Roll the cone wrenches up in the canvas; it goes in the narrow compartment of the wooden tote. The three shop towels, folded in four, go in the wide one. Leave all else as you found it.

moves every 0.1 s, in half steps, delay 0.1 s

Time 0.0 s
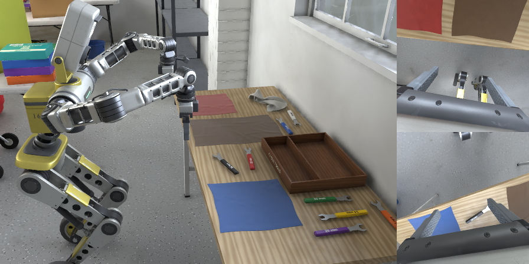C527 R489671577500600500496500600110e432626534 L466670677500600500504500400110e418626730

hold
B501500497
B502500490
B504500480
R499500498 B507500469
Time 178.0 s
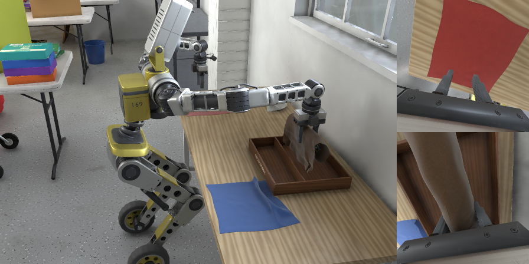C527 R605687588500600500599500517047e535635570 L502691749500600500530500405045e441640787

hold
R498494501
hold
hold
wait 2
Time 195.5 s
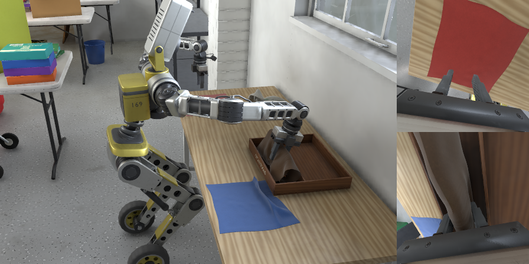C527 R577705583470595495594530516036e528640558 L502691749500600500530500405045e441640787

hold
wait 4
R500508500501500502510
R500510500501500502505
R499508498500500500500
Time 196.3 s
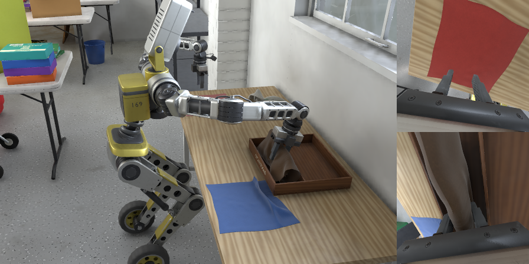C527 R577706583470595495594531516046e529641559 L502691749500600500530500405045e441640787

R498500501501500497504
R500504500501500497504
R500504500501500497504
hold
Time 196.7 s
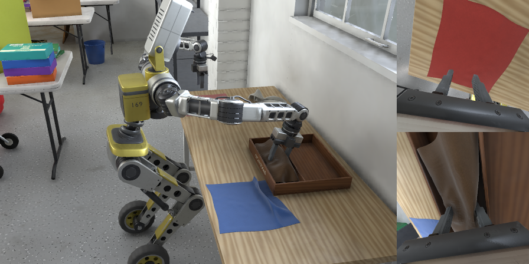C527 R577707583471595495594530516046e528641558 L502691749500600500530500405045e441640787

R500502500499500498505
R500504500499500496500
hold
hold
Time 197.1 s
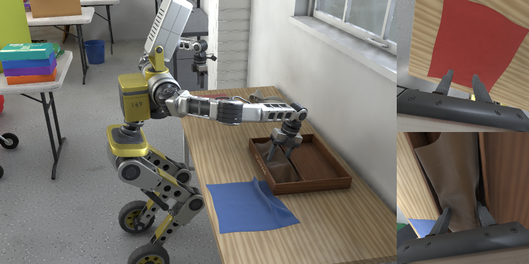C527 R577708583473596495595528516056e527641557 L502691749500600500530500405045e441640787

R498500501502500499500
hold
hold
R500500500
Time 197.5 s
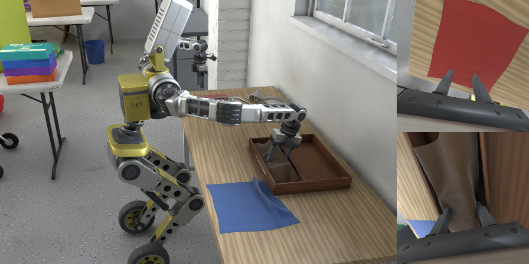C527 R577708583473596496595527516056e527641556 L502691749500600500530500405045e441640787

hold
hold
R501502497
hold
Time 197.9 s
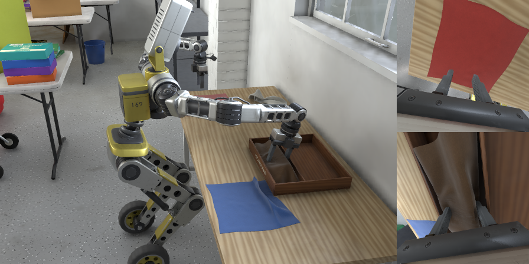C527 R577708583473596496595527516056e527641556 L502691749500600500530500405045e441640787

hold
hold
hold
hold
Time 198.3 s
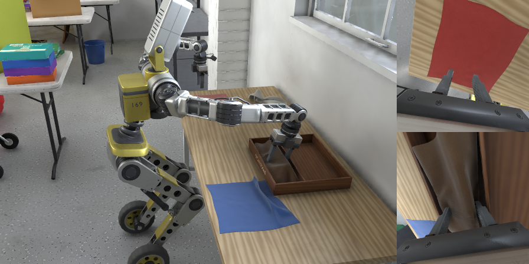C527 R577708583473596496595527516056e527642557 L502691749500600500530500405045e441640787

R505498503500500494500
R509494503502500487500
R513492502504500484500
R515494502503500489500
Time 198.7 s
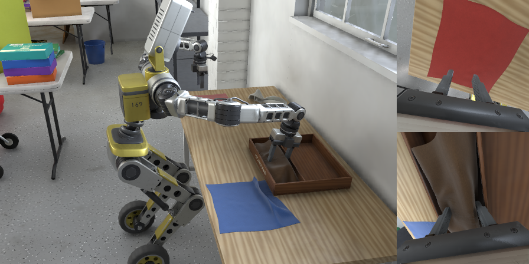C527 R578707583480598497597520516056e525641555 L502691749500600500530500405045e441640787

R518498503500500494500
R518500503
R522502504
R524502503
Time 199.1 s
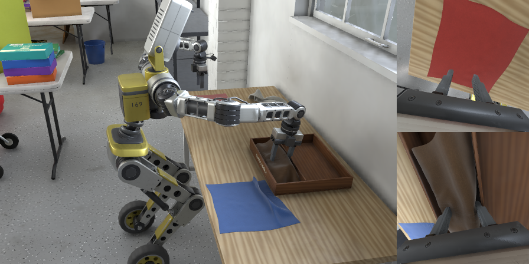C527 R581706584482598497597518516055e526641556 L502691749500600500530500405045e441640787

R525502505
R525502505
R525502505
R525502505
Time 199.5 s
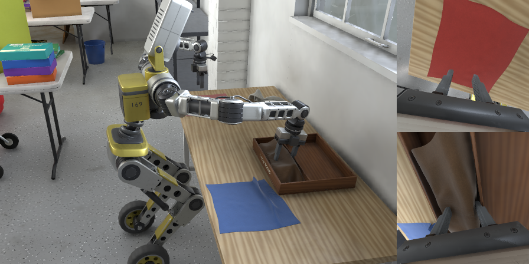C527 R585706584482598497597518516055e529641559 L502691749500600500530500405045e441640787

R525502505
R525502505
R525502505
R525502505
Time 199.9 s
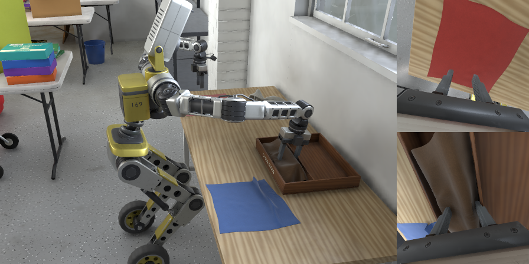C527 R589706585482598497597518516055e532641563 L502691749500600500530500405045e441640787

R518502503
hold
hold
hold
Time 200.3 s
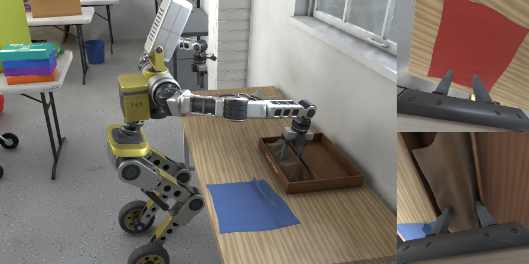C527 R591706585483598497597518516056e533641564 L502691749500600500530500405045e441640787

hold
R507502502
R511502503
R513502502
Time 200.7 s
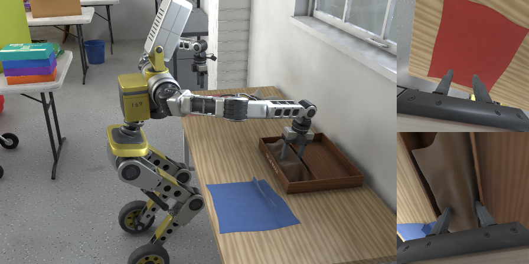C527 R592706586482598497597518516055e534641565 L502691749500600500530500405045e441640787

R513502502
hold
hold
R504502501
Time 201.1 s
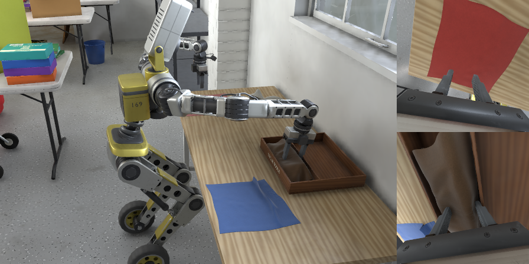C527 R593706586483598497597518516056e535642566 L502691749500600500530500405045e441640787

hold
R503500501
R502490499501500497500
R500478500
